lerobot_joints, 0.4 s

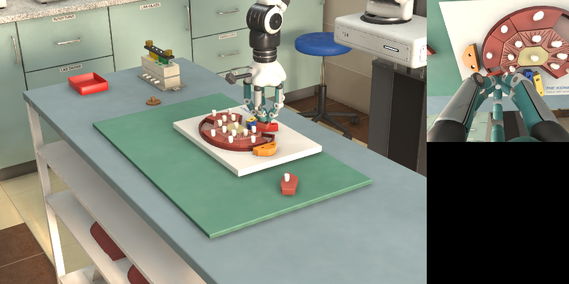R joints -9 30 112 0 38 157, 547 80 945, 0 0 -100, -85 -53 0, 8, tips 0 -12 146, 11 -4 146, 7 10 145, -7 10 146, -11 -4 146. Torso joints 741. Base. Camera 1436 1347 1586, -45 -79 -42, -86 52 -4
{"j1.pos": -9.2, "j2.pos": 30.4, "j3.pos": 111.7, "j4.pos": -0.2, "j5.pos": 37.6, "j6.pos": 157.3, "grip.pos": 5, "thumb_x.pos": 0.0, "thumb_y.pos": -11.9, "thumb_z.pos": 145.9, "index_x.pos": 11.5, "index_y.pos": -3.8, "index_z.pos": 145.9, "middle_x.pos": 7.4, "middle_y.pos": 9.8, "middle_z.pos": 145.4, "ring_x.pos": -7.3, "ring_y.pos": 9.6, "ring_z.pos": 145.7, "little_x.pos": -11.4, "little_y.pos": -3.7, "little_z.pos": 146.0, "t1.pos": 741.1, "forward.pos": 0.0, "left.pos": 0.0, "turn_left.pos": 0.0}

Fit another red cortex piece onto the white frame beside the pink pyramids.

{"j1.pos": -9.7, "j2.pos": 32.5, "j3.pos": 112.6, "j4.pos": 0.7, "j5.pos": 34.7, "j6.pos": 160.8, "grip.pos": 0, "thumb_x.pos": 0.0, "thumb_y.pos": -8.7, "thumb_z.pos": 144.4, "index_x.pos": 5.7, "index_y.pos": -1.8, "index_z.pos": 142.8, "middle_x.pos": 4.3, "middle_y.pos": 5.7, "middle_z.pos": 142.5, "ring_x.pos": -4.1, "ring_y.pos": 4.6, "ring_z.pos": 142.7, "little_x.pos": -5.3, "little_y.pos": -1.7, "little_z.pos": 142.1, "t1.pos": 741.1, "forward.pos": 0.0, "left.pos": 0.0, "turn_left.pos": 0.0}
